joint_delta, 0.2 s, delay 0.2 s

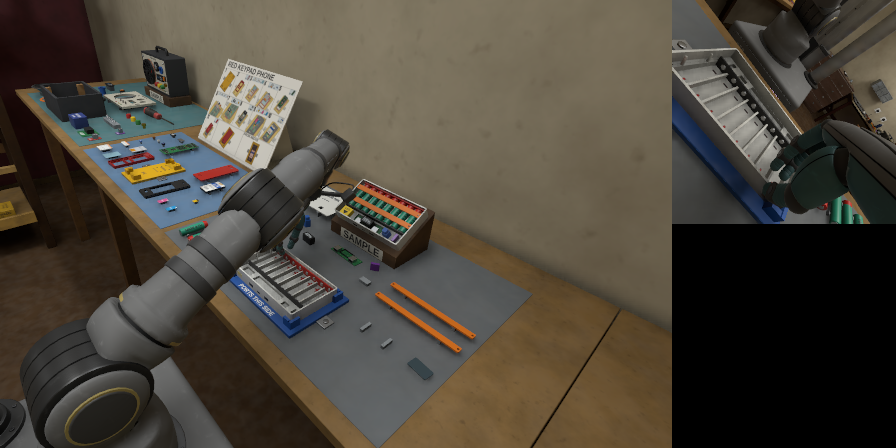R joints 1 58 46 54 -13 110 -146, 450 183 44, -3 9 -100, -100 -3 3, 13, tips 13 27 104, 18 52 106, 4 52 106. Torso joints 469. Base. Camera 52 -359 508, 60 61 -52, 73 -68 6

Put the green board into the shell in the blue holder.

R497490504486506521506501t500500500i500500500m500500500 B500500500
